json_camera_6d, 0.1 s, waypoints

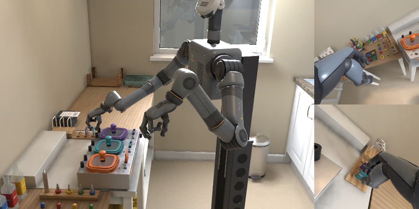R -378 139 1972, -11 93 36, -99 -11 -3, 13, tips 17 31 123, 25 62 125, 6 60 124, -13 40 67. L -6 104 1184, -1 93 37, 96 -9 25, 36, tips 17 -20 124, 26 -73 124, 6 -73 124, -13 -40 67. Base. Camera 1767, 1 -93 -36
{"right": {"position": [-0.378, 0.139, 1.972], "rotation": [-0.009, 0.363, -0.932, -0.994, -0.105, -0.032], "gripper": 0.013, "thumb": [0.017, 0.031, 0.123], "index": [0.025, 0.062, 0.125], "middle": [0.006, 0.060, 0.124], "ring": [-0.013, 0.040, 0.067]}, "left": {"position": [-0.006, 0.104, 1.184], "rotation": [-0.269, -0.358, 0.894, 0.963, -0.091, 0.253], "gripper": 0.036, "thumb": [0.017, -0.020, 0.124], "index": [0.026, -0.073, 0.124], "middle": [0.006, -0.073, 0.124], "ring": [-0.013, -0.040, 0.067]}, "base": [0.000, 0.000, 0.000]}

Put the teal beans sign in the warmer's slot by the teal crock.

{"right": {"position": [-0.378, 0.140, 1.973], "rotation": [-0.011, 0.365, -0.931, -0.994, -0.109, -0.031], "gripper": 0.008, "thumb": [0.017, 0.034, 0.123], "index": [0.025, 0.057, 0.125], "middle": [0.006, 0.056, 0.124], "ring": [-0.013, 0.040, 0.067]}, "left": {"position": [-0.006, 0.104, 1.183], "rotation": [-0.269, -0.359, 0.894, 0.963, -0.091, 0.253], "gripper": 0.037, "thumb": [0.016, -0.021, 0.124], "index": [0.026, -0.073, 0.124], "middle": [0.006, -0.074, 0.124], "ring": [-0.013, -0.040, 0.067]}, "base": [0.000, 0.000, -0.001]}
